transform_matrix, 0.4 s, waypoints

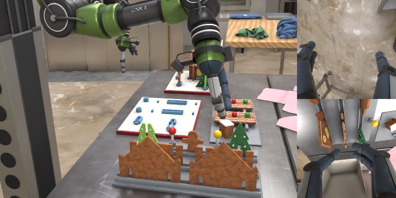R 635 -337 1053, 25 5 -97, -1 100 5, 24, tips 0 -21 145, 12 20 147, -12 20 147. L 131 595 912, 6 38 -92, -14 -91 -39, 126, tips 0 75 145, 12 -74 147, -12 -74 147. Base. Camera 653 -1046 1334, -24 91 -35, 97 24 -3
right matrix: -0.969 -0.012 0.248 0.635 0.000 0.999 0.047 -0.337 -0.249 0.046 -0.967 1.053; gripper: 0.024; thumb: 0.000 -0.021 0.145; index: 0.012 0.020 0.147; middle: -0.012 0.020 0.147
left matrix: 0.989 -0.138 0.061 0.131 -0.151 -0.911 0.385 0.595 0.002 -0.389 -0.921 0.912; gripper: 0.126; thumb: 0.000 0.075 0.145; index: 0.012 -0.074 0.147; middle: -0.012 -0.074 0.147
base: 0.000 0.000 0.000

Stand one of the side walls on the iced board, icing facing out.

right matrix: -0.970 -0.012 0.244 0.639 -0.001 0.999 0.046 -0.335 -0.245 0.045 -0.969 1.051; index: 0.012 0.020 0.146; middle: -0.012 0.020 0.146
left matrix: 0.988 -0.141 0.057 0.135 -0.152 -0.911 0.384 0.597 -0.002 -0.388 -0.922 0.911
base: 0.001 0.000 0.000
